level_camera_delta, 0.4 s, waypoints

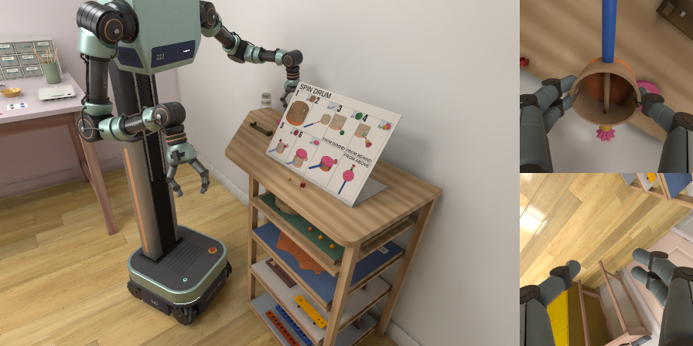R -194 552 804, 25 92 -29, 96 -27 -6, 60, tips 0 -39 145, 12 38 147, -12 37 146. L 182 519 1473, 12 99 2, -89 9 45, 65, tips 0 42 145, 12 -40 147, -12 -41 146. Base. Camera 1544, 2 52 86, 100 -3 0

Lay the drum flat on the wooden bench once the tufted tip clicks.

R500500500500500500501t500500500i500500499m500500500 L519555479500504500484t500480497i500515499m500515498 B500500500
